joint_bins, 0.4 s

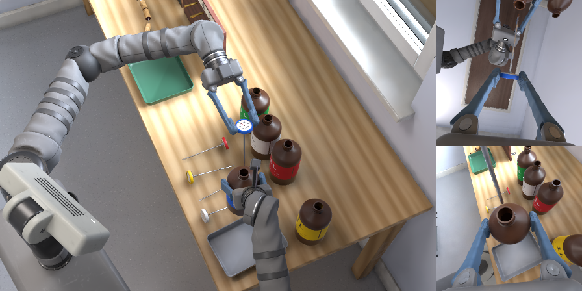R joints 49 26 -53 110 -145 83 -23, 536 48 242, 29 63 -72, 91 -42 0, 92. L joints 84 45 -72 83 -57 86 -90, 554 86 477, -18 -92 -33, 98 -18 -5, 43. Camera 59 -502 1641, 30 42 -86, 81 -58 0

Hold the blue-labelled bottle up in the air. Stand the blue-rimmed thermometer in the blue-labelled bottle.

128 128 128 128 128 128 128 169 123 130 127 138 125 117 130 68
